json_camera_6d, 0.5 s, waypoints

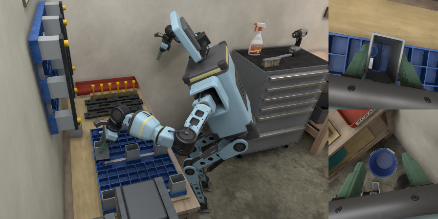R -40 -392 1913, -42 73 54, 11 -55 83, 61. L -304 179 1238, -53 77 36, -26 -55 79, 46. Base. Camera 974, 5 -83 -56
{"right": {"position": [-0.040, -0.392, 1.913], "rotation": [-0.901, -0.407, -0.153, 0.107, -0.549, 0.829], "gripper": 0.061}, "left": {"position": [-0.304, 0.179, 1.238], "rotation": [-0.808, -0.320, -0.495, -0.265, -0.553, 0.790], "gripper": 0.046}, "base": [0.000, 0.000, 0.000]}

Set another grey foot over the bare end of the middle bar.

{"right": {"position": [-0.040, -0.392, 1.913], "rotation": [-0.901, -0.407, -0.153, 0.108, -0.550, 0.828], "gripper": 0.061}, "left": {"position": [-0.300, 0.197, 1.225], "rotation": [-0.798, -0.300, -0.523, -0.305, -0.547, 0.779], "gripper": 0.039}, "base": [0.000, 0.000, 0.000]}
